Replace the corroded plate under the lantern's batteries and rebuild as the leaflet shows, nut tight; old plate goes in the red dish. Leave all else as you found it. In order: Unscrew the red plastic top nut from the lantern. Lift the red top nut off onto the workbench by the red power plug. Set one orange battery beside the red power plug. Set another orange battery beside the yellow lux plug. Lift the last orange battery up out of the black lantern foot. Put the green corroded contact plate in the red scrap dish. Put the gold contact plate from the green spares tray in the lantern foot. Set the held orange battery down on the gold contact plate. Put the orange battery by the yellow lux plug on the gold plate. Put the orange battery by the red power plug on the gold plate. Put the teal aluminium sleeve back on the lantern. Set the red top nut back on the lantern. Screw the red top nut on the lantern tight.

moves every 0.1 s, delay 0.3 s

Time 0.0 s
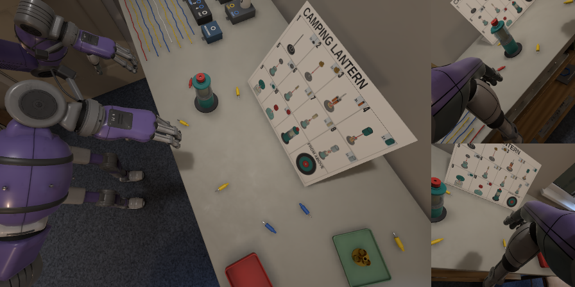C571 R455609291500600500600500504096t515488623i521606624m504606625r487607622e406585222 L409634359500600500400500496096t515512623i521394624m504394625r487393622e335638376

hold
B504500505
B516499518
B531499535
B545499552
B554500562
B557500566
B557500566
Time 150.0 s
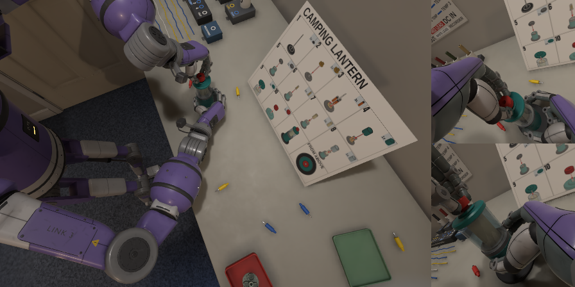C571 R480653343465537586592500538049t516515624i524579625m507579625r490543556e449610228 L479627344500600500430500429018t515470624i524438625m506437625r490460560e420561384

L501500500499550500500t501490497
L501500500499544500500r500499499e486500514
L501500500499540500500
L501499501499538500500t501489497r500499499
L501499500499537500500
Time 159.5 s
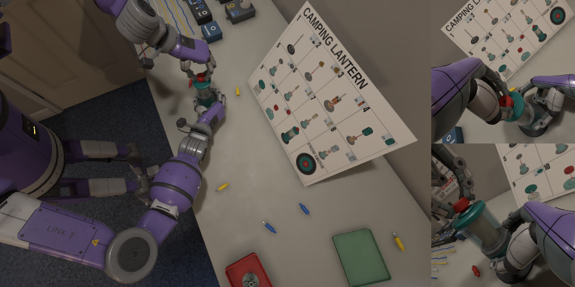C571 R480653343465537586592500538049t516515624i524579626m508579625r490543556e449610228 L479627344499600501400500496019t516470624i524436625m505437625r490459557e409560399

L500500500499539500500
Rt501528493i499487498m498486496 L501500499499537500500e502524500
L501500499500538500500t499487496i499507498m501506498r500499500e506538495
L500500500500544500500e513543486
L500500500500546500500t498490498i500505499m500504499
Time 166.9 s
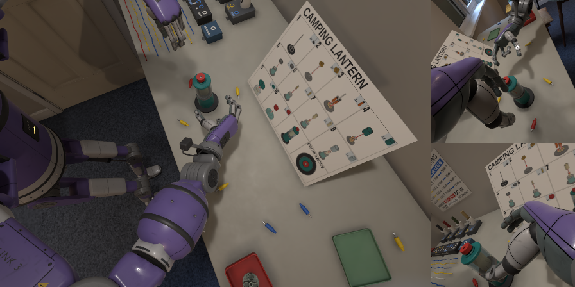C571 R489630320465538586593500538080t515499625i524594626m507595625r490540566e452579213 L461610363500600500432500574040t515481624i524426625m507426625r490460566e383573418

done
